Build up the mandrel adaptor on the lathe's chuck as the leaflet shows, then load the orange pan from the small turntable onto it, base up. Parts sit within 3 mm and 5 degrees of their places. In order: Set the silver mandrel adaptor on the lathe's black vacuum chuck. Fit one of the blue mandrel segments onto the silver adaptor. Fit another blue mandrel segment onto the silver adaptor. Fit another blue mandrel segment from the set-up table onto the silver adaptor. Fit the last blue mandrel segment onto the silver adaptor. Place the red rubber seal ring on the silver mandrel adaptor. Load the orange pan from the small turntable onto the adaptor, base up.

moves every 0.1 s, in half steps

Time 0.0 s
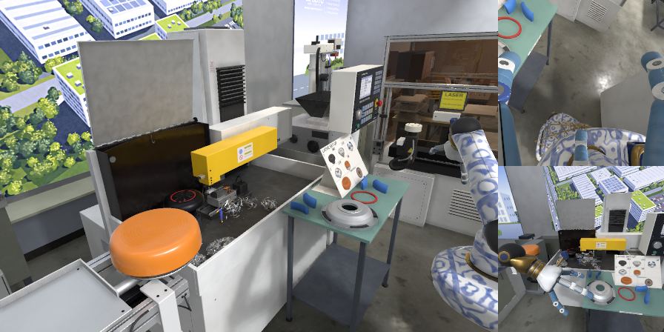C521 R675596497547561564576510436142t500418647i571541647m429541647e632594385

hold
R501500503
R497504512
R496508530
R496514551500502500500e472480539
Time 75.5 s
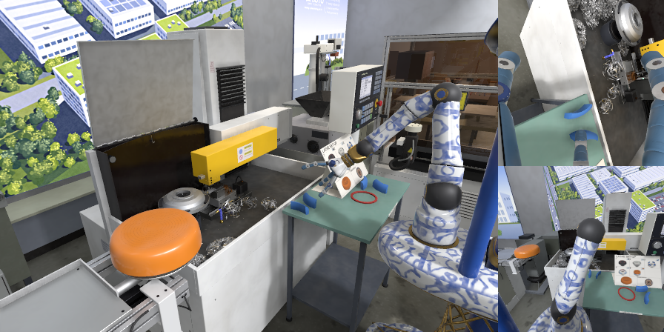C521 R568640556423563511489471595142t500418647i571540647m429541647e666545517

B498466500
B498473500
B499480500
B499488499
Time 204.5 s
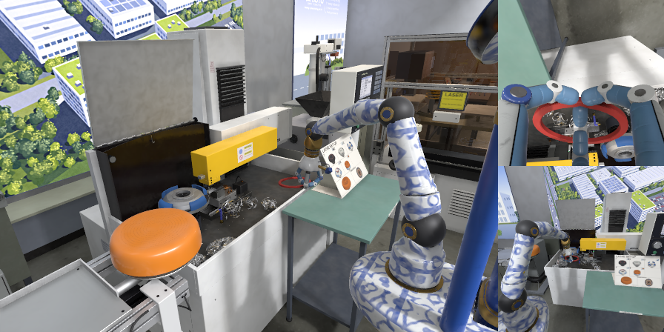C521 R553638537493599508402495480008t500488631i508505631m487507631e603547472

B502502500
B506500500
B511501500
B515502500
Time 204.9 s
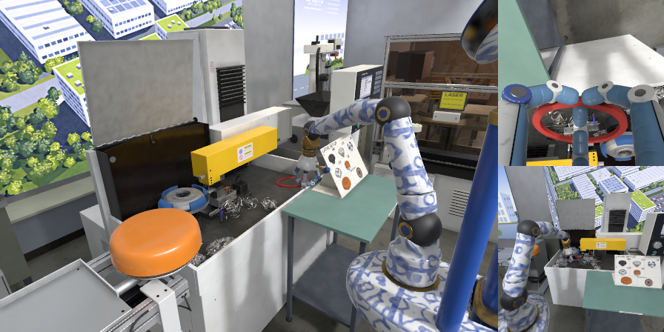C521 R551638539493599508402494480008t500488631i508505631m487507631e601547473

B519502500
B523502500
B527503500
B530504500
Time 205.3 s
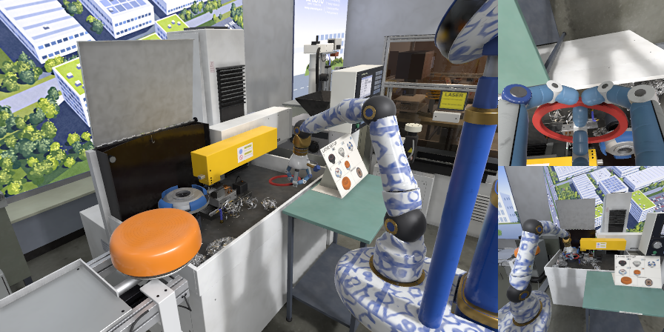C521 R542638545493599508402494480008t500488631i508505631m487507631e593547478

B533504500
Rm513490488 B536504499
B540505499
B542506500
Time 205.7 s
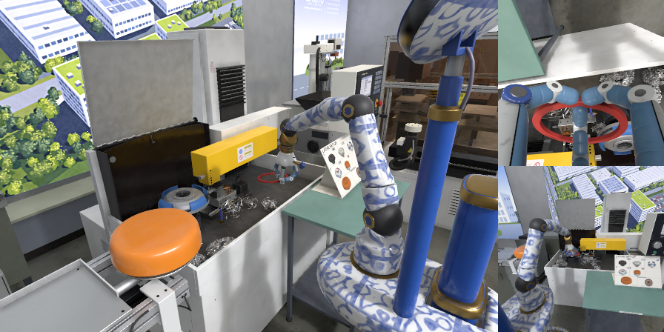C521 R529637554493599508402494480008t500488631i508505631m487506631e580547486

B543506500
B544506500
B547506500
B548506500
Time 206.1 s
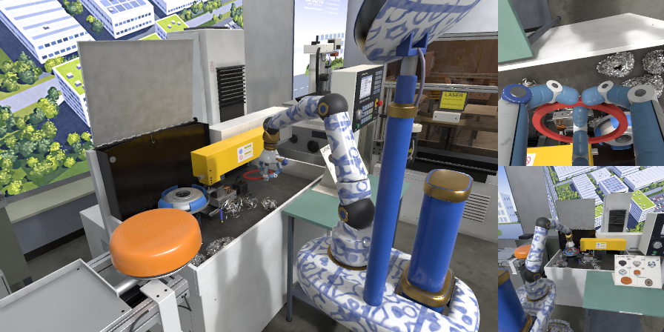C521 R512638564493599508402494480008t500488631i508505631m487506631e564547497

B548506499
B548506499
B549506500
B548506500
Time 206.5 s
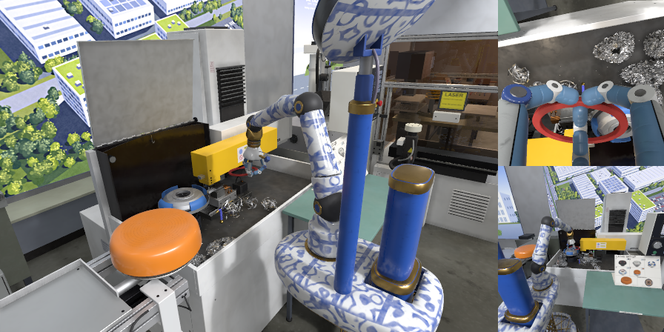C521 R494638575493599508402495480008t500488631i508505631m487506631e546547508

B546506500
B545506500
B545506500
B542505499
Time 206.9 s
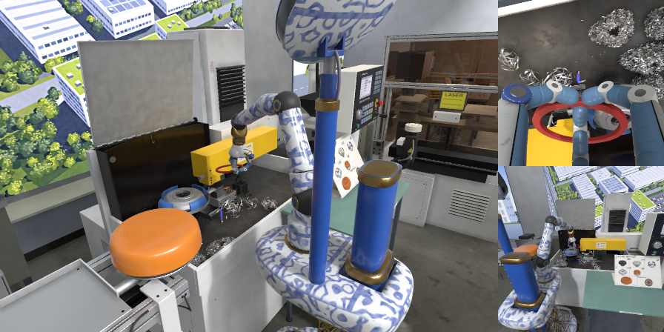C521 R478638585493599508402495481008t500488631i508505631m487506631e530547518

B540505499
B536505500
B534504500
B531503500
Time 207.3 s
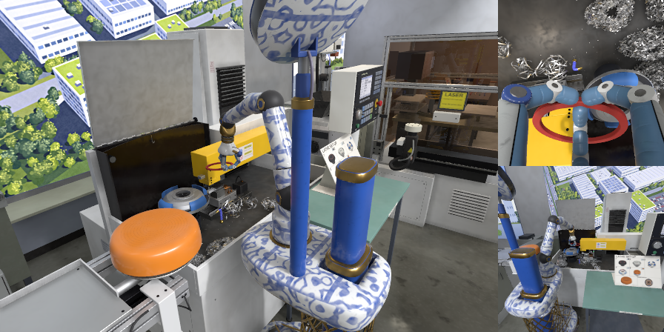C521 R465638594493599508402495481008t500488631i508505631m487506631e516547527

B527503500
B524503500
B520503500
B516502500
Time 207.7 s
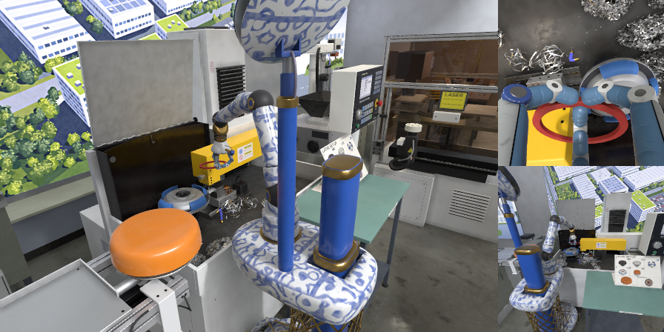C521 R457638599493599508402495481008t500488631i508505631m487506631e507547532

B511502500
B507501500
hold
hold
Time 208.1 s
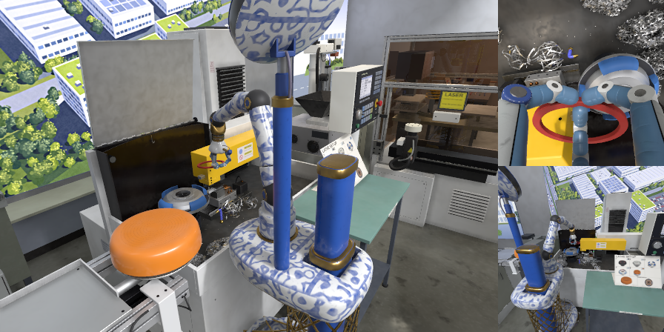C521 R455638601493599508402495481008t500488631i508505631m487506631e504547534

hold
hold
hold
hold
R490500501500498500500
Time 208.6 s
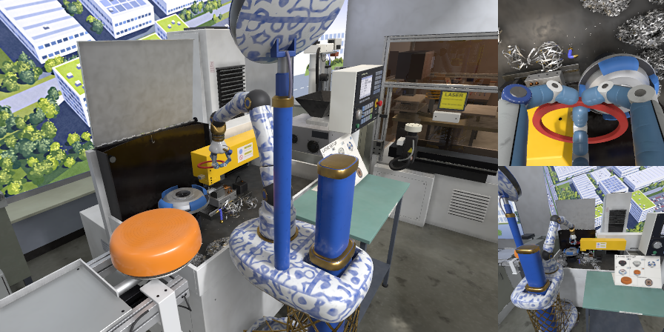C521 R455638600493599508402494481008t500488631i508505631m487506631e504547534

R476502502500496500500
R455506506502492501500
R436508511502488501500
R420510513502486501500m514490488
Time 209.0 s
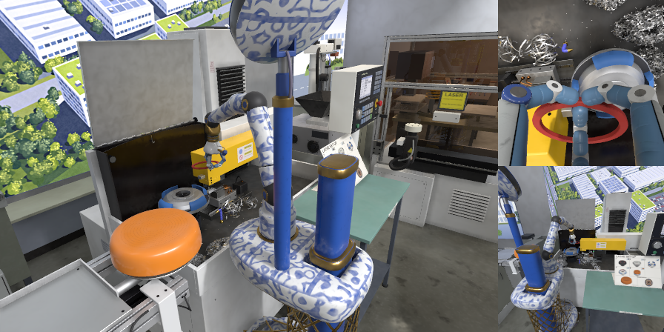C521 R446639602492599508403494475008t500488631i508505631m487506631e500550538

R409512513502484501500
R402514512502482504500
R405514511502482504500
R414512508502484504500
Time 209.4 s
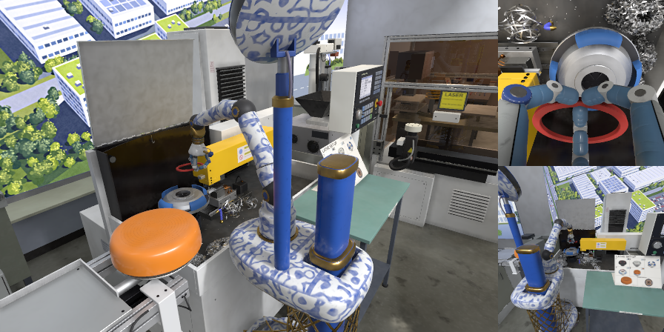C521 R426641604491599507407494463008t500488631i508505631m487506631e490559546

R426510503503486502500
R446508501503490502500
R465504500
R486500501501498503500
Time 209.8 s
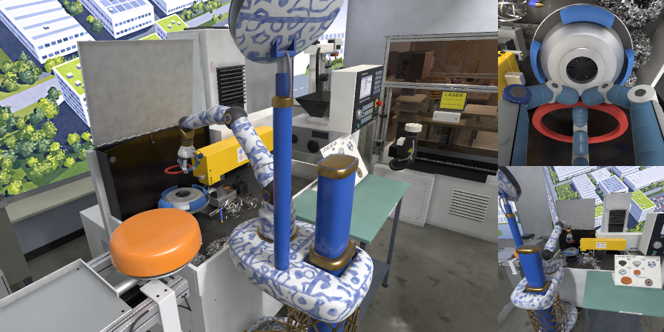C521 R414643605489599508410494457008t500488631i508505631m487506631e482565549

R497500501
hold
hold
R501508498
